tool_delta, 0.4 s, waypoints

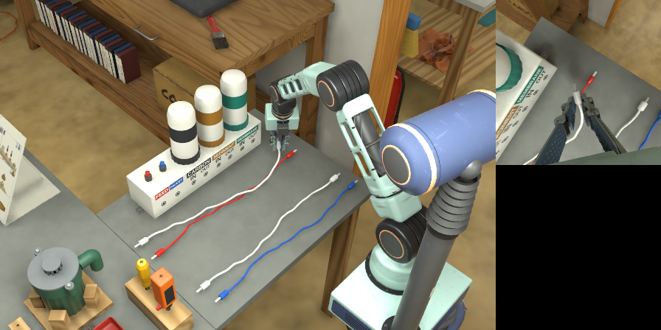R 94 1323 1328, -1 98 21, 100 0 6, 14. Base. Camera 1422, 0 73 68, 100 0 0

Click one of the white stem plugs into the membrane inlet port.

R480452515509500460486 B500500500
